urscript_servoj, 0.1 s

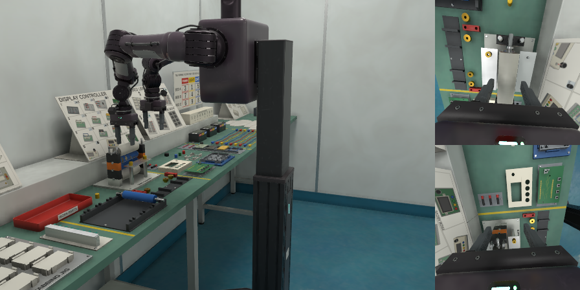R joints 102 37 -116 97 -70 7 59, 496 -186 215, 0 0 -100, -100 0 0, 70. L joints 94 -2 -117 63 -67 15 67, 537 -21 175, -1 0 -100, 100 -1 -1, 58. Torso joints 850. Base. Camera -420 1302 525, 37 -90 -22, -93 -38 -1
servoj([1.7841, 0.6503, -2.0320, 1.6915, -1.2200, 0.1279, 1.0258]) # right
rq_move(93) # right
servoj([1.6329, -0.0306, -2.0368, 1.1067, -1.1676, 0.2624, 1.1698]) # left
rq_move(121) # left
set_torso([0.850])
set_base([0.000, 0.000, 0.0000])

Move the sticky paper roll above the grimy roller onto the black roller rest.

servoj([1.7834, 0.6511, -2.0325, 1.6912, -1.2190, 0.1276, 1.0250]) # right
servoj([1.5726, -0.0479, -2.0608, 1.0640, -1.1280, 0.2311, 1.1572]) # left
set_base([0.000, 0.000, -0.0003])
